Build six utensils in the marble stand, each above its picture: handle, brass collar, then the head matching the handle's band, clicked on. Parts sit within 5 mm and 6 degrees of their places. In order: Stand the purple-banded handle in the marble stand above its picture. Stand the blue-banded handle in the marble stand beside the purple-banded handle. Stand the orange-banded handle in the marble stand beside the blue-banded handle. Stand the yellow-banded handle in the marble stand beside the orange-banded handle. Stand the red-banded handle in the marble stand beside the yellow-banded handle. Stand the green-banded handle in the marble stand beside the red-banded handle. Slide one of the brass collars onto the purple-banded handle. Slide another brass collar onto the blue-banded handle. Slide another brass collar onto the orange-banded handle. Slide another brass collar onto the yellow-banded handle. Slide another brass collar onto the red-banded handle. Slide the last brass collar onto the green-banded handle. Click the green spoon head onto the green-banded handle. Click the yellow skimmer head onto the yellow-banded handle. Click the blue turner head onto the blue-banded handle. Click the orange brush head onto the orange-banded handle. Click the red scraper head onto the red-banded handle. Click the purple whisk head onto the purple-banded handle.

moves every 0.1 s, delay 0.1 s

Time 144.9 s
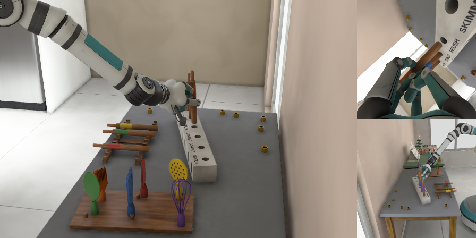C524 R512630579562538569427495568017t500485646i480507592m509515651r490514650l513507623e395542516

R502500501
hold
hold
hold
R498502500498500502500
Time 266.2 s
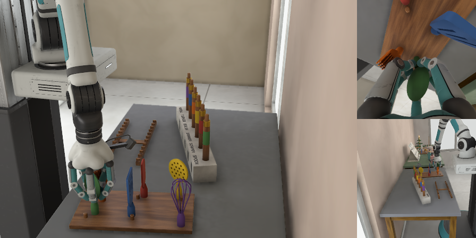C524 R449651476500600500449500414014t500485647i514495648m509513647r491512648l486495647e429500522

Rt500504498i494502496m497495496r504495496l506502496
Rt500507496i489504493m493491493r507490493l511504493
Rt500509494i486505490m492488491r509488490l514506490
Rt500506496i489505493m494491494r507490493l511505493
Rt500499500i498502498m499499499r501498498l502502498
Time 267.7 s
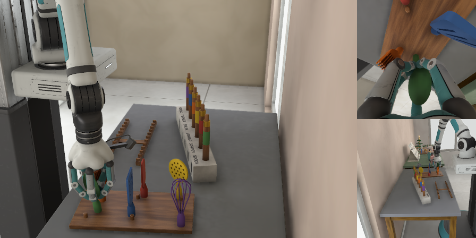C524 R449651476500600500449500414009t500489645i512495646m508511646r493511646l488495646e429500522

R500480501
R504469504500502500500
R510461507500506500500
R520460513500510500500
R528463520500513500500
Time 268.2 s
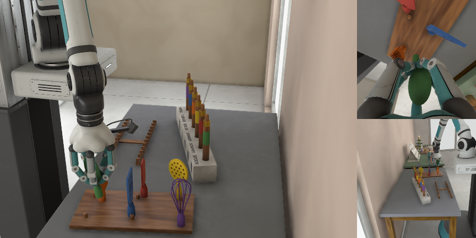C524 R451638477500600500445500416009t500489645i512495646m508511646r493511646l488495646e426493532

R534467524501514500500
R537471525501514500500
R539474525500514500500
R540477526500515499500
R540479527501515499500
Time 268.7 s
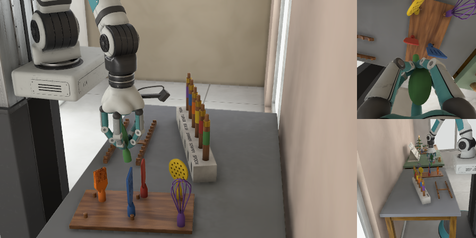C524 R470620490499600499425499433009t500489645i512495646m508511646r493511646l488495646e426487548

R540480528501514500500
R541482528500514500500
R541483528500515499500
R542483528501515499500
R542484528501514499500
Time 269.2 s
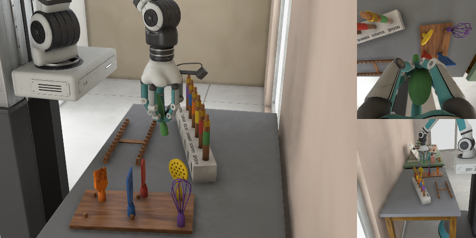C524 R493610506499600499410499457009t500489645i512495646m508511646r493511646l488495646e429486556

R540486527500514499500
R538488526500513500500
R533491523501511500500
R527493518501510499500
R519495513501507499500
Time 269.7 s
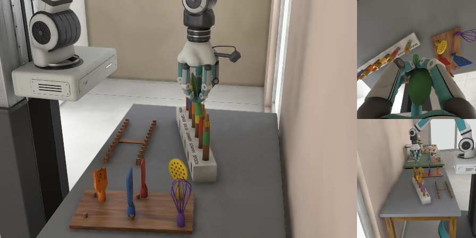C524 R514603521499600500402499481009t500489645i512495646m508511646r493511646l488495646e436487559

R512497509500504499500
R505499504
hold
hold
R499499499
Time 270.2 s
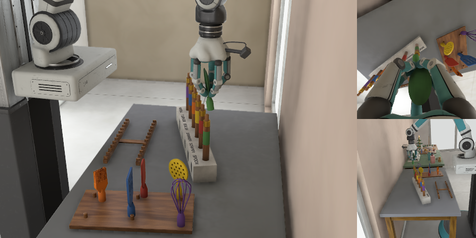C524 R521602525500600500401500488009t500489645i512495646m508511646r493511646l488495646e439488559

hold
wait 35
R499500500500500501500
R499501500501500504500
R499503499501500508500
R499506499501500510500
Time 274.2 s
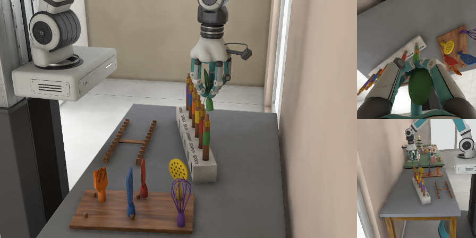C524 R521602525496600500401496488009t500489645i512495646m508511646r493511646l488495646e441489559

R499509499500500509500
R499510500500500505500
R498509500
R498508500
R499509499
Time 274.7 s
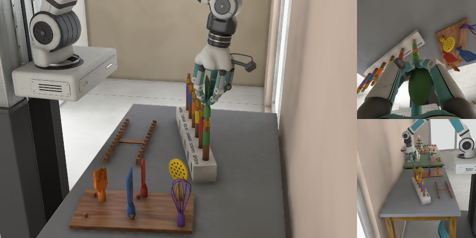C524 R520607525485599501402485488009t500489645i512495646m507511646r493511646l488495646e448493556

R499510499
R499509500
R499505500
Rt500506497i488504493m494491494r506491493l512504493
R498497500t500513492i479506485m488484487r512483486l520506486
